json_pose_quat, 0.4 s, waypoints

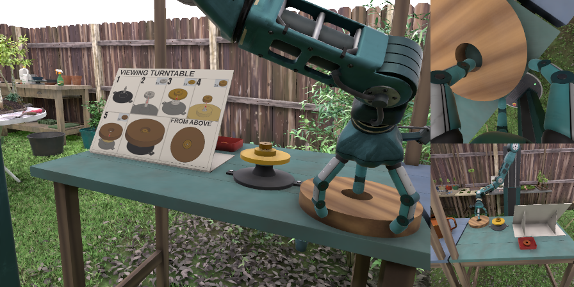R 327 -371 38, 19 1 -98, -98 -1 -19, 106, tips 0 -62 153, 53 31 152, -53 30 153. Base. Camera -187 -343 239, 88 41 -22, 43 -90 3
{"arm": {"position": [0.327, -0.371, 0.038], "rotation": [0.071, -0.707, 0.701, -0.066], "gripper": 0.106, "thumb": [0.000, -0.062, 0.153], "index": [0.053, 0.031, 0.152], "middle": [-0.053, 0.030, 0.153]}, "base": [0.000, 0.000, 0.000]}

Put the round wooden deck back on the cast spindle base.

{"arm": {"position": [0.326, -0.371, 0.023], "rotation": [0.071, -0.707, 0.701, -0.067], "gripper": 0.095, "thumb": [0.000, -0.060, 0.153], "index": [0.051, 0.030, 0.152], "middle": [-0.051, 0.030, 0.153]}}
